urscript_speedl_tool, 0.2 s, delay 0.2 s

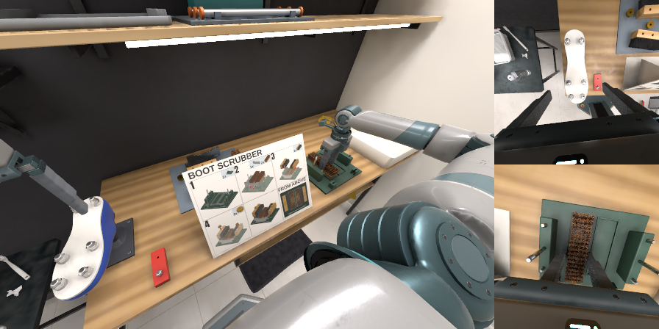R 372 550 559, 0 100 0, 86 0 51, 51. L -401 300 146, 0 100 0, 82 0 57, 128. Base. Camera 590, 0 69 72, 100 0 0

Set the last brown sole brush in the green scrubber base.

speedl(in_tool([0.127, -0.038, -0.129, 0.00, 0.00, 0.00]), a=5) # right
rq_move(153) # right
speedl(in_tool([0.000, 0.000, 0.000, 0.00, 0.00, 0.00]), a=5) # left
rq_move(0) # left
set_base([0.000, 0.000, 0.00])
